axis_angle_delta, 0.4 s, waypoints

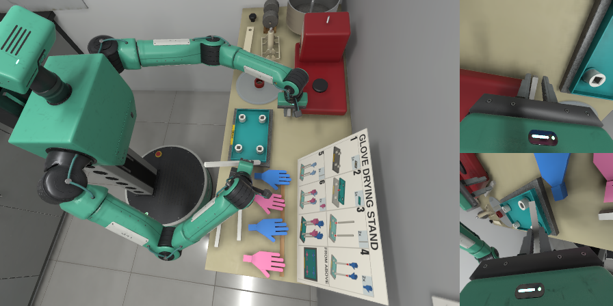R 591 -92 907, 0 71 -71, -26 -68 -68, 12. L 768 168 846, 0 1 -100, -100 4 0, 24. Base. Camera 662 -399 1739, -15 39 -91, 99 7 -13

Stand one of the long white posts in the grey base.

right position: 2.5 3.9 2.1; rotation: 0.12 0.71 -0.69 37.7; gripper: 0.0
left position: 0.0 0.0 0.0; rotation: -0.91 -0.38 -0.19 0.1
